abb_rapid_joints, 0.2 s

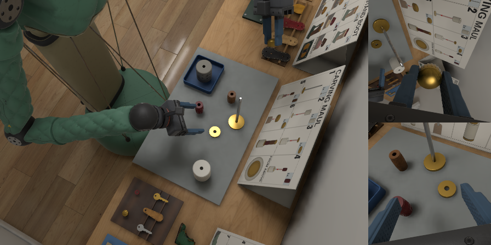R joints -11 24 -11 130 -143 64 -18, 572 -155 116, 57 52 -64, 67 -74 -1, 85. L joints 46 44 -47 122 -115 68 124, 717 79 350, 37 -60 -71, 75 -25 61, 31. Torso joints 858. Camera 808 -527 1213, -23 29 -93, 89 45 -8
T_ROB_R: MoveAbsJ [-10.8,23.5,-10.9,130.3,-142.9,64.0,-17.5], vmax, fine, tool0;
T_ROB_R: g_MoveTo 85.1;
T_ROB_L: MoveAbsJ [45.8,43.8,-46.6,122.1,-115.1,67.7,124.0], vmax, fine, tool0;
T_ROB_L: g_MoveTo 31.0;
Set_torso [857.9];

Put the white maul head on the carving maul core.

T_ROB_R: MoveAbsJ [-10.7,24.6,-6.6,128.1,-140.9,62.5,-17.6], vmax, fine, tool0;
T_ROB_L: MoveAbsJ [45.8,43.9,-46.6,122.1,-115.1,67.6,124.0], vmax, fine, tool0;
T_ROB_L: g_MoveTo 0.1;
